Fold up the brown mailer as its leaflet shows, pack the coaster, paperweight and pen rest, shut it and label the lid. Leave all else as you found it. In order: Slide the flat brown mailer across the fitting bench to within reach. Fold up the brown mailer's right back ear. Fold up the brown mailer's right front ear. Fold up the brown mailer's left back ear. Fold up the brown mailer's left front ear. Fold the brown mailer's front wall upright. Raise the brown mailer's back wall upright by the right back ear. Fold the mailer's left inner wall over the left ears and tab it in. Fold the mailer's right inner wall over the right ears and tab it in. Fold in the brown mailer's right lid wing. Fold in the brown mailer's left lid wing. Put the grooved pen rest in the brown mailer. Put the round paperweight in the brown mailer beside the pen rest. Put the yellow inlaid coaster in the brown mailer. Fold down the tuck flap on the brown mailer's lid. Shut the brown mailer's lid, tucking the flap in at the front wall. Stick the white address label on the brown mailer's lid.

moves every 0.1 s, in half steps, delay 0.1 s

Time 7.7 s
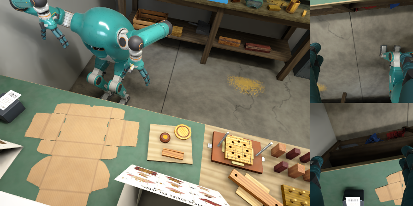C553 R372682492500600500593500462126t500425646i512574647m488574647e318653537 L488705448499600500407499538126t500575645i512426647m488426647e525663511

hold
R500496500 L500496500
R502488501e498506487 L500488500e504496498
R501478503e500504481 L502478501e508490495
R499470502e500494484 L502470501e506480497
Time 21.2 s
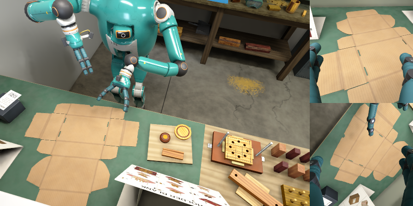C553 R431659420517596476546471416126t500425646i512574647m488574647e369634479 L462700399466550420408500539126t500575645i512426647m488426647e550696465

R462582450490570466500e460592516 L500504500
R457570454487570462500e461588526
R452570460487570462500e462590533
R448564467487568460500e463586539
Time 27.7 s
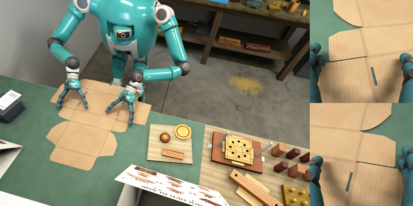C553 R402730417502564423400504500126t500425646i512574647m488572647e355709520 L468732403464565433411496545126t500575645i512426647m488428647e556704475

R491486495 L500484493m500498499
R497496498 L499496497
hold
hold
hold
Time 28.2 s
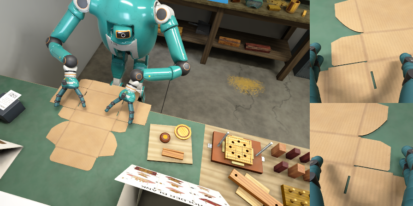C553 R400727416502564423400504500126t500425646i512574647m488574647e354707519 L468729402464565433411496545126t500575646i512426647m488426646e556702473

R499500495 L500502496 B498500500
R497500489 L497502489 B495500499
R496500484 L496498484 B491501499
R495500481 L495498481 B489502499
R494500478 L494498478 B488502499
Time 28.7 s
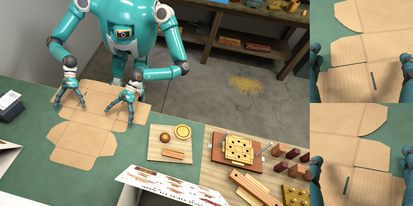C553 R400728416502564423400504501126t500425646i512574647m488574646e355707520 L468729401464565433411496545126t500575646i512426647m488426646e555702474

R494500478e500488484 L494500478 B488502499
R493500480 L495500481 B489502499
R495500485 L496500486 B492501500
R498502492 L498502492 B495501500
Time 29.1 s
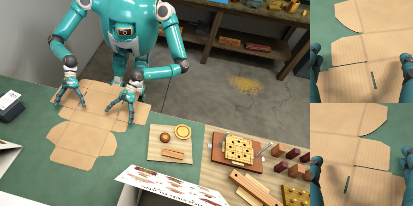C553 R400727416502564423400504501126t500425646i512574647m488574646e357705522 L468729402463565433411496545126t500575646i512426647m488426646e554701477

hold
hold
R471482494t500502500i500498500m500497500 L495472504
R443468487499496502500t500511500i500489500m500489500 L488450512498504499500
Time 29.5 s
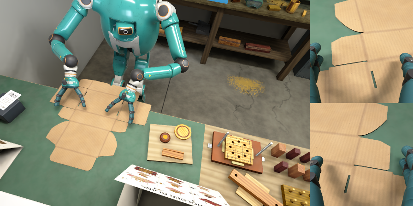C553 R400727416502564423400504501126t500425646i512574647m488574646e358705522 L468729402463565433411496545126t500575646i512426647m488426646e554701478

R431480476492474509500t500512500i500488500m500488500 L475462531493526491500
R433504468486452515500t500511500i500489500m500489500 L465490551490550485500
R439508466485450514500t500508500i500490500m500489500 L465502556489552484500e527472493
R446504470487458511500t500506500i500490500m500496500 L468502551489544487500e519474491
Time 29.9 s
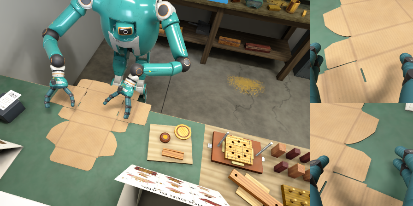C553 R387724411513561421402497482107t500437646i512562647m488561647e349696525 L463722408454564439421503562126t500575646i512426647m488426646e556697475

R451506473488464512500t500505500i500496500m500496500e474442489 L468502546491540488500e512478491
R454506475488466512500t500506500i500496500m500496500e486456485 L469504544493538489500e506480490
R459502478489468510500t500499500e500480484 L471502541493534491500e503480490
R465506481490470508500t500496500i500501500m500499500e513506482 L474504540493534491500
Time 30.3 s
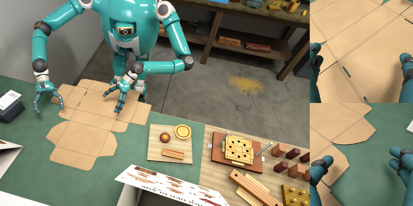C553 R376725405530555422412485456093t500444646i512554647m488555647e343684523 L455722419443565450445515582126t500575646i512426647m488426646e559691473

R469504482490470508500t500502500i500499500m500499500e525524478 L473500538493534491500
R478520487491478507500t500509500i500494500m500493500e531536479 L466502550491542488500
R488538493495488504500t500502500i500501500m500499500e530536488 L454504566487554483500
R494536499t500505500i500498500m500497500e520524493 L457520561489550484500
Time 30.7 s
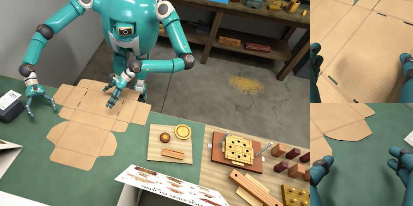C553 R369727401542552426423477440089t500446646i512552647m488552647e348688519 L448723429435567464472523593126t500575646i512426647m488426646e558687470

R497516501500500500500t500499500i500502500m500502500e507508500 L469542540494536490500
R500504500t500500499 L483542520498520496500
L496528507
L500520500
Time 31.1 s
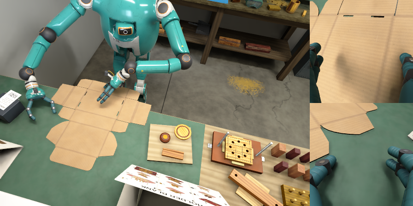C553 R368732401543552426424477439086t500448646i512552647m488551647e350691518 L441730439433571479502530595126t500575646i512426647m488426646e554685468

Rm500501500 L499518497
L499514497
L501512498
hold
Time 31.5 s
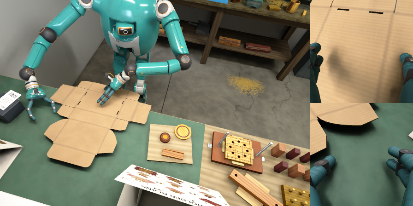C553 R369732401543552426424477439087t500447645i512552647m488551647e350692518 L441733439432571479502530595126t500575645i512426647m488426646e554687468

hold
L500500500498500499500
hold
hold
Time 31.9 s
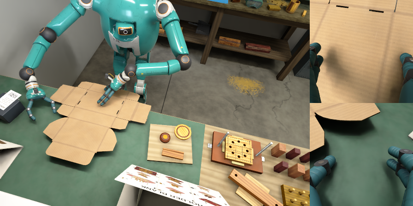C553 R369732401543552426424477439087t500447645i512552647m488552647e350692518 L441734439433571479502530595126t500575645i512426647m488426646e554687468

R509500501498498499500
R519502500496498495500
R530504497493496491500
R537502496491494492500
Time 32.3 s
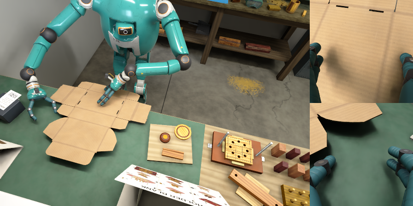C553 R371732401545550426424477439087t500447645i512552647m488552647e351693518 L441734439433571479502530595126t500575645i512426647m488426646e553687468

R536502498492496493500 L499502497505500499500t500499500
R528502500494496494500 L499504497516500496500
R516502500496498495500 L499506497525500494500
R505502499 L499508497528500491500
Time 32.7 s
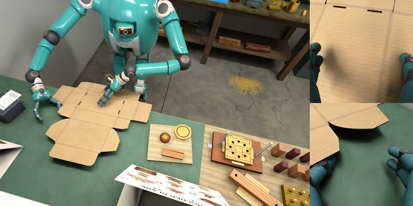C553 R378733401550543425425477437087t500447645i512552647m488552647e354697519 L441735439434573483502524597126t500575645i512426647m488426646e552686467

R501500498 L499510497530500492500
L498510499532500493500
L500512500530502492500m500501501
L503516499526502492500t500501500m500504502
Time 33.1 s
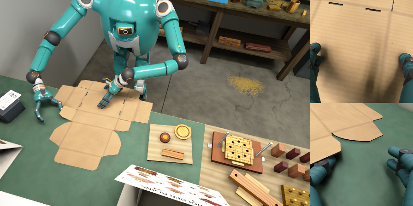C553 R379733400550542424425478438087t500447645i512552647m488552647e355698519 L441735439438578500503502600126t500574645i512426647m488423645e548683465

L504522500517500494500m500507503
Rt500499501 L504524500m500510504
Lm500512505
L506524501514500496500m500513506
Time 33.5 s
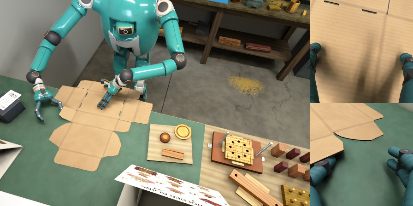C553 R379733401550542424425478438087t500447645i512552647m488552647e355698519 L441735439439579506504495600126t500575645i512426647m488419643e545682463

Rt500498500 Lm500514506
Lm500516507
Rt500498499 Lm500518507
Lm500519507
R501500498502504501500t500505500i500496500m500495500 L504526505m500520507
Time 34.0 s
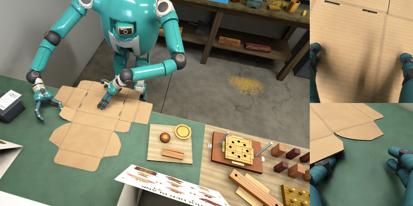C553 R379733401550542425425478438088t500447646i512552647m488552647e355698518 L441734438440579506504495600126t500576645i512426647m488420644e545682463

R508496498504514500500t500512500i500489500m500489500 L504528505m500521507
R516494500507526500500m500489500e463466515 L503530506m500521507
R522488499507528500500t500508500i500489500m500489500e460452509 Lm500522507
R529478498505522499500t500504500i500489500m500488500e478468501 Lm500523508
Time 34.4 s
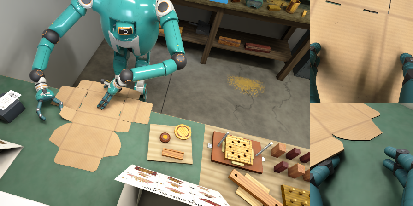C553 R381732401542545421419479445070t500456646i512544647m488543647e351694521 L441734438439579505504496600126t500576645i512426647m488421644e545682463

R535474495505518499500t500503500i500488500m500488500e497494498 Lm500524508
R541468489502510501500t500508500i500495500m500495500e511508490 Lm500525508
R554468483499496502500t500510500i500494500m500495500e518508481 Lm500526508
R563478479499488502500t500505499i500496499m500496499e522502471 L503530506m500527508
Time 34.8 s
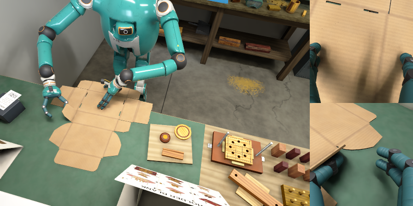C553 R388726401532547418413480455053t500462646i512533647m488532647e349691520 L441734438439579505503497600126t500575645i512426647m488421645e545682463

R571498482501486503500t500512497i500487497m500488497e526504467 Lm500527508
R568520482501486503500t500519494i500482495m500483495e530510469 Lm500528508
R561536483498486503500t500499501i500501501m500502501e532512473
R548544489498488503500i500507502 Lm500529508
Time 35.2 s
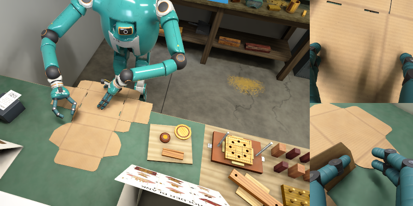C553 R403725397540547421419478446028t500477643i512522645m488522644e355693513 L441734438439579504503497600126t500575645i512426647m488423645e545682463

R532540493499492502500t500486505
R518528497500496500500t500489503 L503532511m500530507
R507514500t500491502
R497502505503502499500 Lm500531507
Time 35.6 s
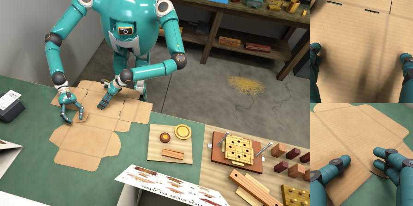C553 R411731396544546423422476442038t500473645i512528647m488529647e359695510 L441734438439579504503497600126t500575645i512426647m488423646e545682463

R485484510503506499500t500489502
R464468514503510499500t500491501 Lm500532507
R444458516501514498500
R432472518502514497500t500499500 Lm500532507
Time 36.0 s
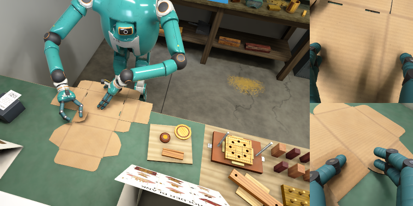C553 R408728398541547422420478444047t500464647i512528647m488529647e356695513 L441734437439579504503497600126t500575645i512426647m488424646e546682463

R426494519502514497500t500504500
R433502542498504503500t500506499 Lm500532507
R452502574494490510500t500506499e441470569
R471498601493480517500 Lm500531507
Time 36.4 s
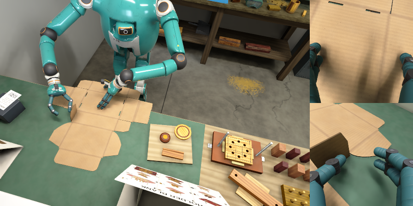C553 R393724404535547419416478451045t500466646i512528647m488529647e348693522 L441734437439579504503497600126t500575645i512426647m488426646e545682463

R485496616491472520500
R493496610489470519500
R499502592489470519500 Lm500531507
R502506583489470519500
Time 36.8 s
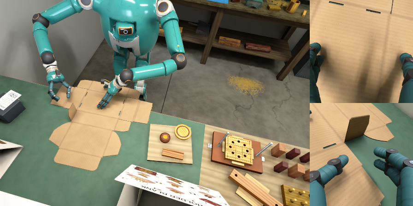C553 R388723428543546422430463439042t500469646i512528647m488529647e335681541 L441734438439579504503497600126t500575645i512426647m488427646e545682463

R505508575488470521500e482466550 Lm500530507
R509510568486470520500e497514561
R510512566487470518500e505538566 Lm500529507
R509510563484470519500e506534564
